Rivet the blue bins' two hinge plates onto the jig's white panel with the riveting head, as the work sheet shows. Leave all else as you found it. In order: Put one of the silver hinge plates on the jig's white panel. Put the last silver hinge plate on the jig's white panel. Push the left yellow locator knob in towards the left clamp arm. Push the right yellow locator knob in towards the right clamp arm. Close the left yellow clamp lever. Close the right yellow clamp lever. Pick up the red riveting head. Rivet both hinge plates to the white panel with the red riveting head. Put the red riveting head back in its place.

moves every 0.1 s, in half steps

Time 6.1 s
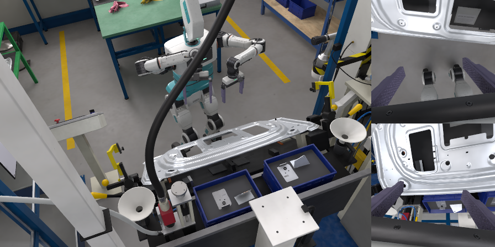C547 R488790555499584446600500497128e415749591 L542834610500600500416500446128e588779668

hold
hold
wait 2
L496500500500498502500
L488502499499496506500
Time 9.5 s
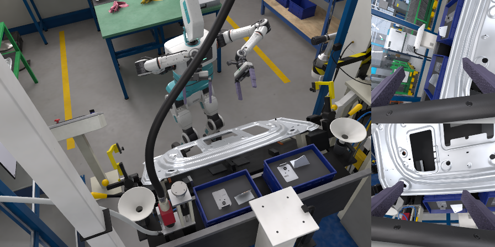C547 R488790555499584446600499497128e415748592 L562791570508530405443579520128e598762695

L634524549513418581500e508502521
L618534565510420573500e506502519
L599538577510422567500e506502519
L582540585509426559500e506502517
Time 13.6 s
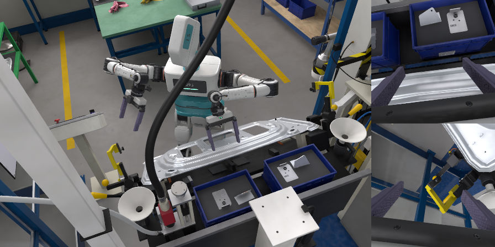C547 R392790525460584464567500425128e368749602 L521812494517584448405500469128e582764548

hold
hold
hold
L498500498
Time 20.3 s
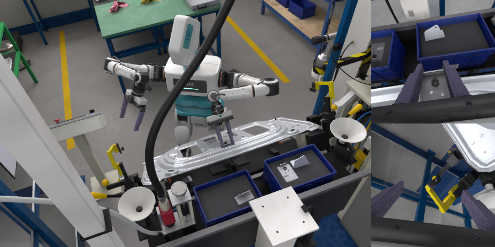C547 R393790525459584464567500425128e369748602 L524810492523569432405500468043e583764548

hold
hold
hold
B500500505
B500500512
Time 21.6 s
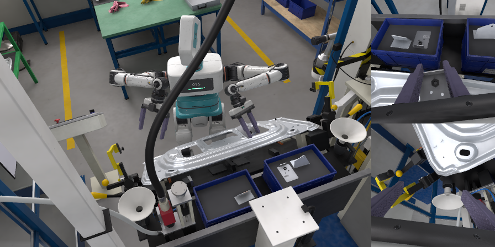C547 R429790503472584454585500448128e381748572 L563810510542569441419500442043e602764578

B499500573
B500500577
L502500500500498500500 B500500579
R502500500 B499500581
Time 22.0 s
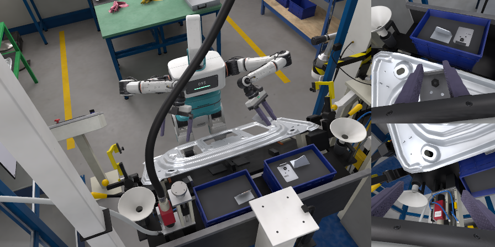C547 R461790493483584448595500470128e398748550 L590810532555569453435500424043e612764607

L500500502 B499500581
B499500580
B499500579
B499500577
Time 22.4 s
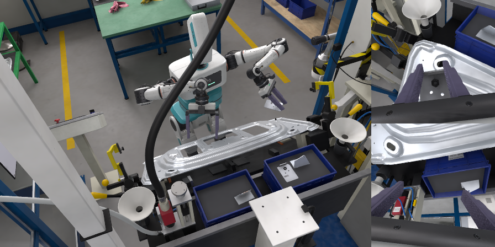C547 R496790492497584446600500494128e421748532 L612810562565569468456500410043e614764639

B500500573
B500500569
B499500564
R498500500 B499500559
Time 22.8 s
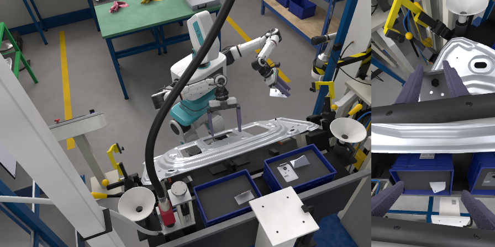C547 R525790498508584446599500514128e444748521 L624810590570569482475500403043e610764667

B500500552
R498500498 L500500498 B500500545
L500500496 B499500537
B499500529
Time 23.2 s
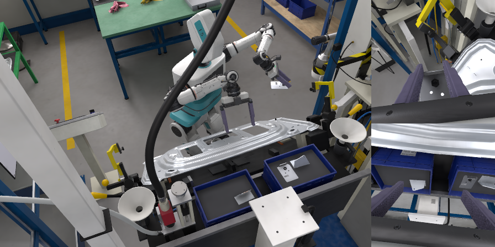C547 R542790504515584448596500527128e460748516 L628810608572569491488500401043e604764684

B500500521
L500500498 B500500512
R498500498 L500500496
hold
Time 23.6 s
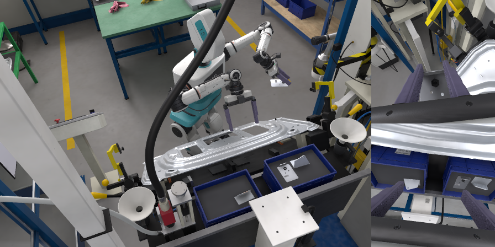C547 R545790506516584448595500530128e465748515 L628810612572569494491500400043e601764689

L498498500500502500500
hold
hold
hold
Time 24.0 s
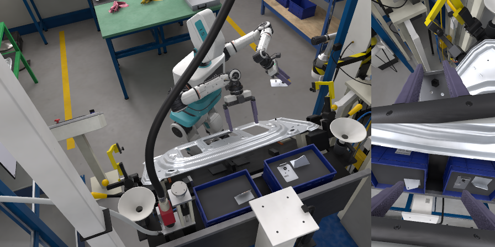C547 R545790506517584448595500530128e465748515 L628810612572569493490500400043e602764689

R515514494500500500494
R535528486500500500482
R554544480502500502500
R568552474502500502470
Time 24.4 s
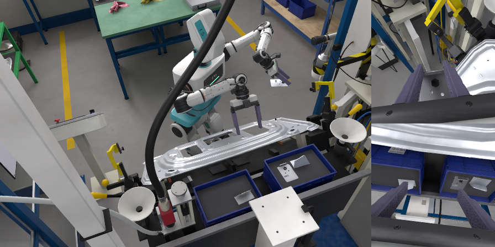C547 R554797503516585449595500530100e471750515 L628810612572569493490500400043e601764689

R573558472502498500500
R575560471502498500487e557522504
R575560471
R575558473502500498488
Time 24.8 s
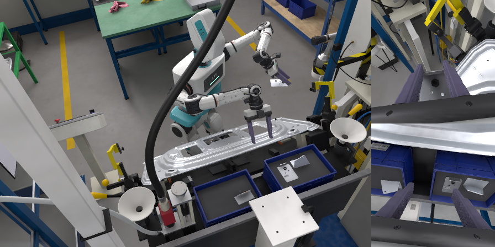C547 R570810496515586451595501530075e484755516 L628810612572569493490500400043e601764689

R575560471502498498500
R575560471502498500489
R573558472
R569552474500500498494
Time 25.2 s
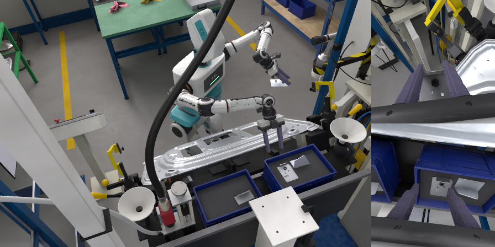C547 R586823490515587452595501531056e499765520 L628810612572569493490500400043e601764689

R554542480500498498500
R539528486
R519514492e517506512
hold
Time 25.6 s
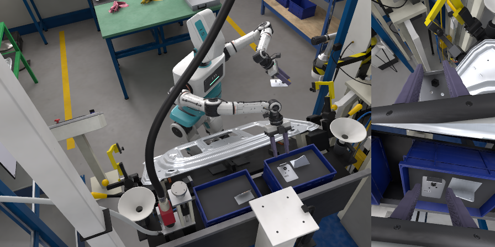C547 R593829488515587452595500531056e508770524 L628810612572569493490500400043e601764689

hold
hold
R505516491
R508534483
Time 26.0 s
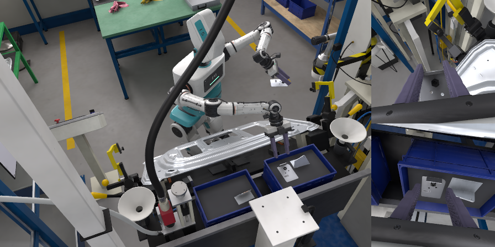C547 R594831486516586452595500532056e508771524 L628810612572569493490500400043e601764689

R510544479
R508540479
R506536483
R506530483500500500500
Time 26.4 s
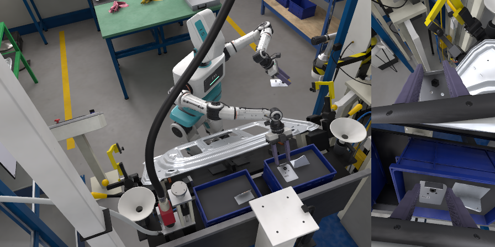C547 R595839482516587452595500532056e510776524 L628810612572569493490500400043e601764689

R506528483
R504526485
R503516492
hold
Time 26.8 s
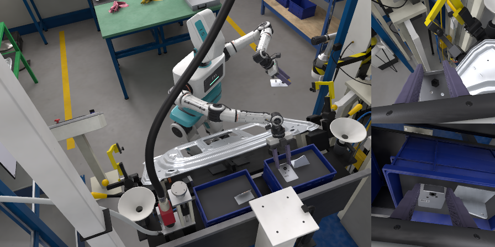C547 R596844480516587453595500531056e512780525 L628810612572569493490500400043e601764689

hold
R500498500500500500460
R500500500500500500460
R500500500500500500460
R500500500
hold
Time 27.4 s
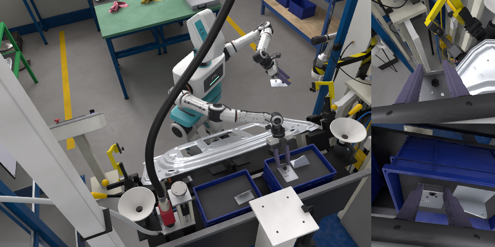C547 R596844480516587452595500532044e512780525 L628810612572569493490500400043e601764689

R500500500500500500490
R500500500500500500490
R500500500500500500490
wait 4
R498478504
R497454508
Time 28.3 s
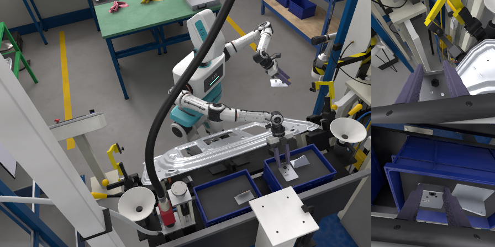C547 R596841480516587452595500532043e512779525 L628810612572569493490500400043e601764689

R493434513
R484428518e482454498
R463432526e460446482
R441444533e438448469
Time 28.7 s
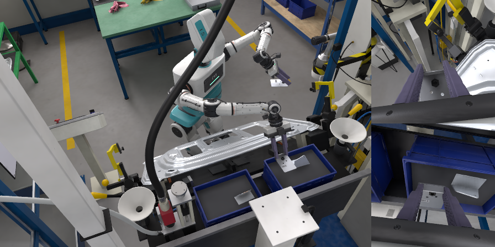C547 R590826485516586452595500532043e506770523 L628810612572569493490500400043e601764689

R426460539e427454464
R416472544e424464466
R414476544e424470470
R412476544e427474476
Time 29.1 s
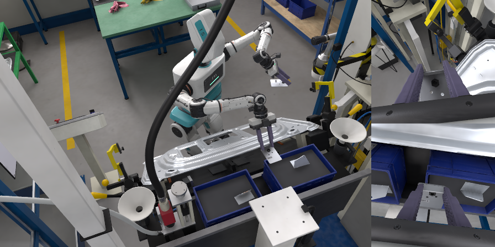C547 R573819494517586452595500532043e489761515 L628810612572569493490500400043e601764689

R412476544e429476482
R414476544e432482486
R416476544e436484489
R422478541e443488492
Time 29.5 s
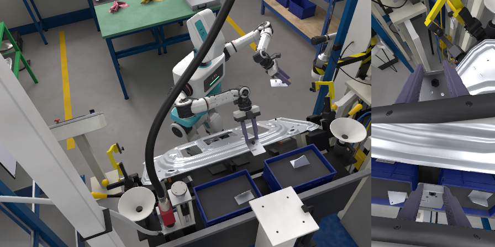C547 R554814504517586452595500532043e474757512 L628810612572569493490500400043e601764689

R439482531e455490497
R456490521
R477496513
hold
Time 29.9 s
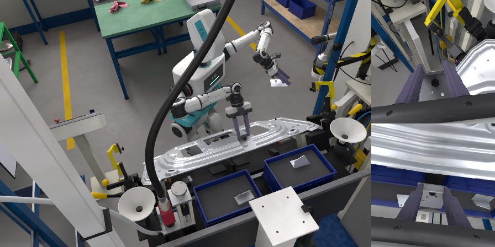C547 R546812508516587452595500532043e466756511 L628810612572569493490500400043e601764689

hold
hold
B500500499
B501500493
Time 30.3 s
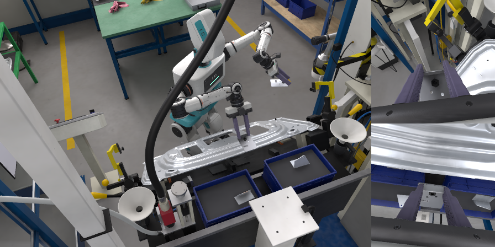C547 R546812508515587452595500531043e466756511 L628810612572569493490500401043e602764689

B502500481
R500500498 L500500498 B504500467
R498500496 B505500454
B506500444
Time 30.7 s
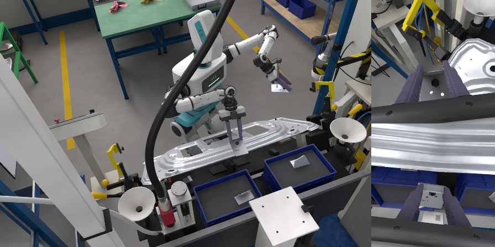C547 R533812500510587451598500520043e456756512 L626810595570569485479500402043e607764677

L498500498 B507499436
R498498500 B507499430
B508499427
L500498500 B508500427
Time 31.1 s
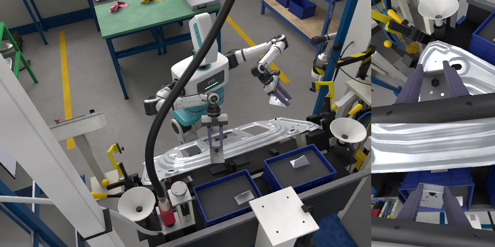C547 R505812491499587450600500499043e433756519 L616810562566569470458500409043e616764648

B508500430
L500500500 B507500435
B506499442
B505499451
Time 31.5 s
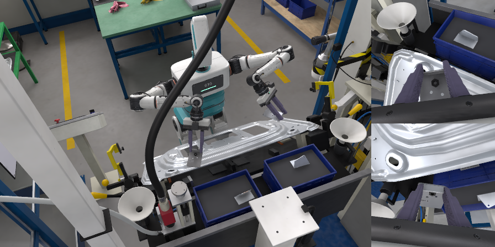C547 R479812487490587451598500480043e413756529 L603810536559569458442500419043e618764619

B504500463
R502500502 L502500502 B502500477
R504500502 L504500504 B501500490
R504498502
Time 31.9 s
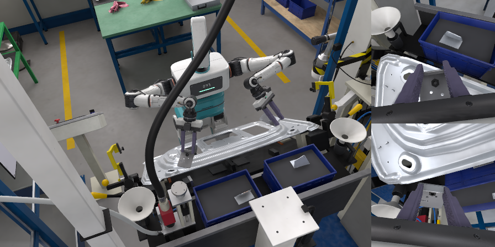C547 R471812487487587452597500474043e406756534 L597810529556569455437500422043e617764608

R502498500
hold
hold
R488502499501512494500 L512502501498504498500
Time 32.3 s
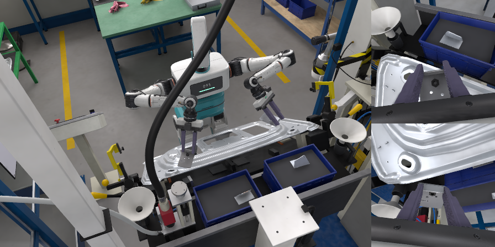C547 R471812487487587452596500473043e407756534 L598810529556569454437500423043e618764608

R476506499500526486500 L527506503494506497500
R464508498501540478500 L535508504492508497500
R455508497503550473500 L539508504491510495500
R453510495503554473500 L545510505491512493500
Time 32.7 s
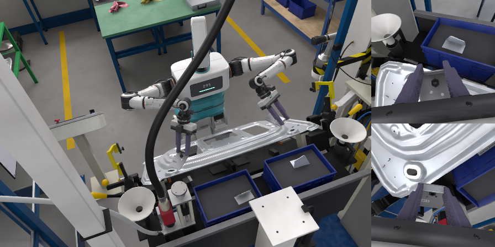C547 R463814487488590458581484444043e400759536 L606812530555564446431497427043e622770617

R453512495503554473500e463518514 L551512506489512491500
R451512496503554473500e458518519 L555512506489512491500
R451510496503556473500e460520519 L557510506489514493500
R451510494503556473500e464522518 L557512506487514493500
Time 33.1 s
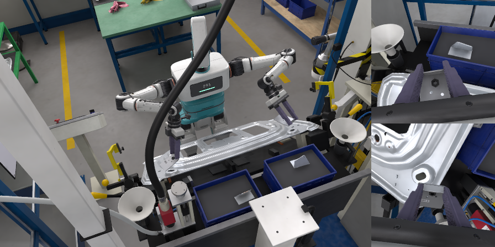C547 R452816486491593465546473415043e392764539 L618815531552556436424496435043e627779633

R453510495503556475500e466522518 L557514508487514491500
R453510495505556477500e470520518 L553516510487514491500
R451512496505556477500e472520517 L550518512485516492500
R455516495506558479500 L546522515485516492500
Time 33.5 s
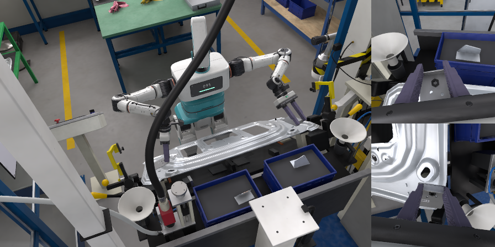C547 R442819484495596472501472404043e384768543 L630819533547545424417495445043e626791652

R461522494506558481500 L544524519485514490500
R469532491508558483500 L539532522487514489500
R473540489508558483500 L531534527487514489500
R475542489508558485500 L525536529487514489500e465536564
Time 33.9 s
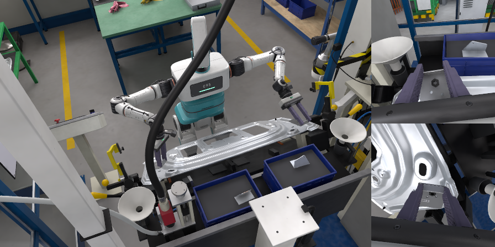C547 R435826482497598480455480413043e381773544 L638826538542533416411497454043e620798668

R475542491507560487500 L522538530485514492500
R477542491509560487500e496506502 L518538530485512492500
R477542489509560487500e498508500 L512538531489510491500
R477538489509558487500e498512498 L509532527491510493500
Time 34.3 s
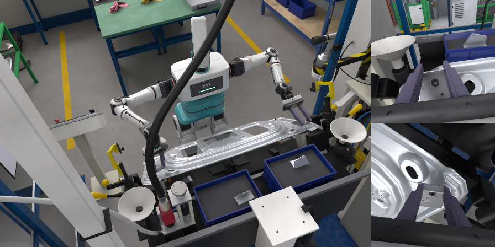C547 R430836480499599487420492441043e380776545 L641834545536522409407499463043e612808680

R479540490509554489500 L506528521491508495500
R483532492505544491500 L506524517493506495500
R487522495503530494500 L506520515496506496500
R494510499502516498500 L503510510496504498500
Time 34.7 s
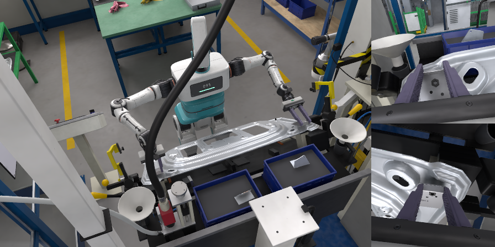C547 R426842479503600491406500467043e379778545 L643839549532516407405500468043e606816684

R498502500
R500498500500500500500
hold
R500500498 L500502498
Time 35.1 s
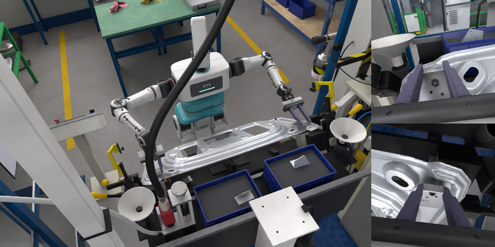C547 R426842479503600491405500468043e379778545 L643839549532516407405500468043e605818684

R501514494498500498500 L501514492502500498500
R501526490496500498500 L502526486
R499528492 L503528490e511502487
R500522496 L500522498e517478492
